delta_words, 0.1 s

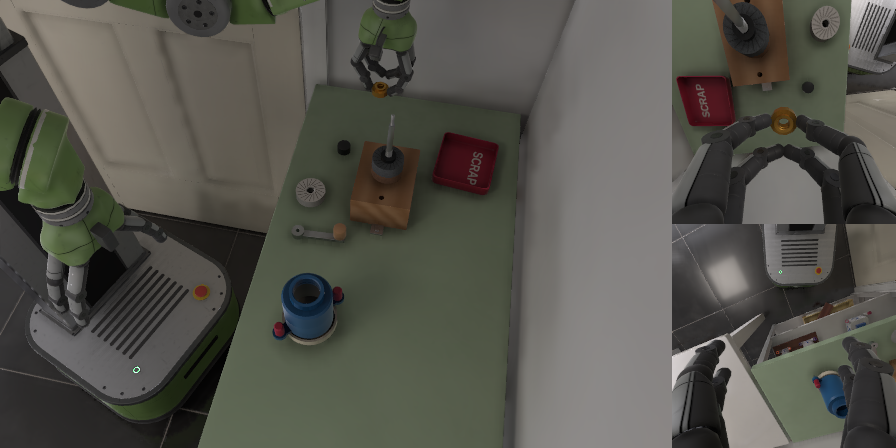R -302 682 365, 0 100 0, 53 0 85, 126, tips 18 -74 147, 18 74 147, -18 74 147, -18 -74 147. L 82 741 785, -2 100 -1, -94 -1 34, 25, tips 18 20 147, 18 -21 147, -18 -6 143, -18 6 142. Base. Camera 918, 0 84 54, 100 0 0

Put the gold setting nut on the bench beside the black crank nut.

R right 0 L left 1 down 48 away 17 cw 5 close 15t500485494i501521492m500505498r500495498 B500500500
